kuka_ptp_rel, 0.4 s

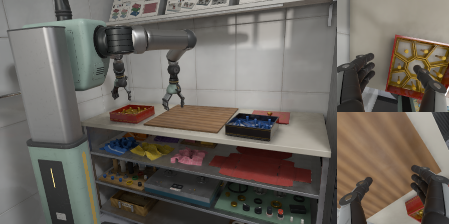R joints 89 41 -107 80 -69 5 -1, 596 -284 103, 2 7 -100, -65 76 4, 90, tips 0 -57 146, 23 49 147, 0 51 147, -23 50 147. L joints 99 7 -127 61 -61 12 -128, 694 126 141, 18 10 -98, -8 -99 -11, 90, tips 0 58 146, 23 -50 147, 0 -50 147, -23 -50 147. Torso joints 780. Base. Camera -861 -726 495, 91 30 -27, 29 -95 -7

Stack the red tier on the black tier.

R: PTP_REL {A1 1.89, A2 -5.83, A3 -3.06, A4 1.76, A5 1.56, A6 0.65, A7 -22.14}
R: GRIP(62.2)
R: SET_thumb({thumb_x 0.0, thumb_y 10.1, thumb_z 0.0})
R: SET_index({index_x 0.0, index_y -14.3, index_z 0.0})
R: SET_middle({middle_x 0.0, middle_y -13.3, middle_z -0.3})
R: SET_ring({ring_x 0.0, ring_y -14.4, ring_z -0.1})
L: PTP_REL {A1 -4.65, A2 -0.34, A3 -1.31, A4 -4.40, A5 2.99, A6 -2.28, A7 -5.83}
L: GRIP(60.6)
L: SET_thumb({thumb_x 0.0, thumb_y -10.0, thumb_z 0.0})
L: SET_index({index_x 0.0, index_y 14.4, index_z 0.0})
L: SET_middle({middle_x 0.0, middle_y 14.4, middle_z 0.0})
L: SET_ring({ring_x 0.0, ring_y 14.4, ring_z 0.0})
